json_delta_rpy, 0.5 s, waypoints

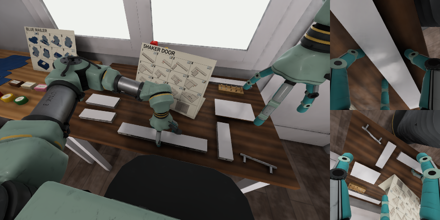R 403 -205 288, 0 0 -100, 0 100 0, 142, tips 0 -82 147, 71 41 147, -71 41 147. L 400 103 17, 0 0 -100, -100 1 0, 96, tips 0 55 147, 49 -28 147, -49 -28 147. Base. Head 13 48. Camera 102 17 531, 65 15 -75, 23 -97 0

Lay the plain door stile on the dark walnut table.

{"right": {"position": {"x": 0.0, "y": -0.1, "z": 0.0}}, "left": {"position": {"x": 0.0, "y": 0.1, "z": 0.2}, "rotation": {"roll": -0.2, "pitch": 0.2, "yaw": 0.4}, "grip": 0.60, "thumb": {"thumb_x": 0.0, "thumb_y": 1.2, "thumb_z": 0.0}, "index": {"index_x": -7.8, "index_y": 5.1, "index_z": 0.0}, "middle": {"middle_x": 7.8, "middle_y": 4.1, "middle_z": 0.0}}, "base": {"forward": 0.8, "left": 0.9, "turn_left": 0.0}}
